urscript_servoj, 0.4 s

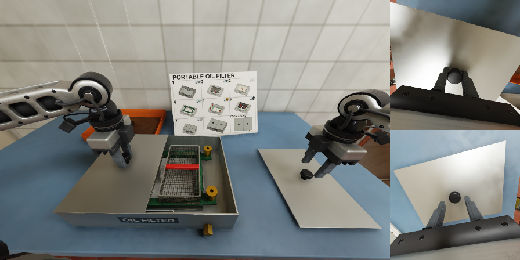R joints 92 45 -90 89 -89 91 -64, 493 -235 71, 0 0 -100, -95 -31 0, 46. L joints 96 83 -86 131 -83 97 -23, 308 314 104, 0 0 -100, 95 31 0, 31. Torso joints 412. Base. Head 19 36. Camera 123 28 401, 77 26 -58, 32 -95 0
servoj([1.6037, 0.7939, -1.5720, 1.5614, -1.5452, 1.5947, -1.1230]) # right
rq_move(149) # right
servoj([1.6796, 1.4495, -1.4945, 2.2938, -1.4412, 1.7002, -0.4055]) # left
rq_move(183) # left
set_torso([0.412])
set_base([0.000, 0.000, 0.0000])
set_head([0.3307, 0.6203])

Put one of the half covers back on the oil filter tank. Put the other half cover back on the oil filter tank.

servoj([1.5263, 0.7961, -1.6002, 1.5687, -1.6087, 1.5061, -1.1159]) # right
servoj([1.6818, 1.4530, -1.4930, 2.2945, -1.4404, 1.7087, -0.4062]) # left
rq_move(206) # left
set_base([0.000, 0.000, 0.0004])
